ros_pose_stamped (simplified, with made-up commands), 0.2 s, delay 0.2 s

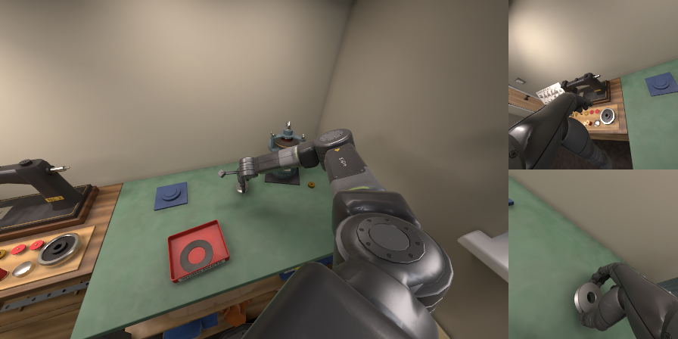R 528 -439 26, 0 0 -100, 84 -54 0, 51, tips 15 11 125, 23 76 125, 6 76 125, -10 40 60, -21 40 54. L 531 146 418, 0 0 -100, -100 0 0, 96, tips 15 12 123, 21 -106 124, 4 -106 125, -13 -107 122, -28 -104 102. Base. Head -44 40. Camera 59 -60 647, 54 -53 -65, -69 -72 1
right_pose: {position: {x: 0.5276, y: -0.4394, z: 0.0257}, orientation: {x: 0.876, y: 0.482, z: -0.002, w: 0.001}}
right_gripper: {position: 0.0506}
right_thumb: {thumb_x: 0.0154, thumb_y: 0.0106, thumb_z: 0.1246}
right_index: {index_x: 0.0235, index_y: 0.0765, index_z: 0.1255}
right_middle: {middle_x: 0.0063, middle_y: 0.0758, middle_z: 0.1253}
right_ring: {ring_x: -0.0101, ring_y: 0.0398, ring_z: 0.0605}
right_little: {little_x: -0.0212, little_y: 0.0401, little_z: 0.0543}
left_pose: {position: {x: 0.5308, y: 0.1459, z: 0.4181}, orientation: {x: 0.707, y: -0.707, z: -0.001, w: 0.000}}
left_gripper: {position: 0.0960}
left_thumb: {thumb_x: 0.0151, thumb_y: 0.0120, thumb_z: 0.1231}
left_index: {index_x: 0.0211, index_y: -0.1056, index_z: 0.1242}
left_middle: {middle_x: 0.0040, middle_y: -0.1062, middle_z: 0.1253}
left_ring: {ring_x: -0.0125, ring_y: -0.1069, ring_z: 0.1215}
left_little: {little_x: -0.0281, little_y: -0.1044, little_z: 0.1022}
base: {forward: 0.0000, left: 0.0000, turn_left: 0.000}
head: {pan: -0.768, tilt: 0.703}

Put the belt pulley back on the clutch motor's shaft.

right_pose: {position: {x: 0.5266, y: -0.4446, z: 0.1007}, orientation: {x: 0.894, y: 0.448, z: 0.002, w: -0.001}}
right_gripper: {position: 0.0357}
right_thumb: {thumb_x: 0.0163, thumb_y: 0.0287, thumb_z: 0.1226}
right_index: {index_x: 0.0225, index_y: 0.0679, index_z: 0.1243}
right_middle: {middle_x: 0.0062, middle_y: 0.0655, middle_z: 0.1229}
right_ring: {ring_x: -0.0100, ring_y: 0.0408, ring_z: 0.0577}
right_little: {little_x: -0.0214, little_y: 0.0408, little_z: 0.0514}
left_pose: {position: {x: 0.5306, y: 0.1461, z: 0.4182}, orientation: {x: 0.707, y: -0.707, z: -0.001, w: 0.000}}
base: {forward: 0.0000, left: -0.0001, turn_left: -0.001}
